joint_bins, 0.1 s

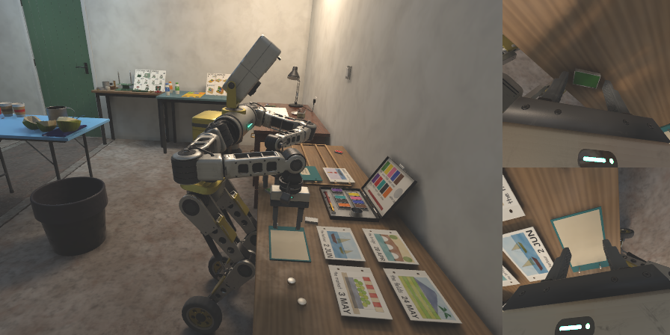R joints 116 90 -112 113 -89 94 -78, 343 -426 97, 0 0 -100, -98 -19 0, 60. L joints 79 3 -94 120 78 -92 -13, 229 -47 25, 1 0 -100, 77 -64 0, 65. Torso joints 311. Base. Camera 402 -1204 596, -21 90 -38, 97 24 4

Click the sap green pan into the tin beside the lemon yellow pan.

128 128 128 128 128 128 128 138 128 128 127 128 127 128 128 150 128 128 128 128
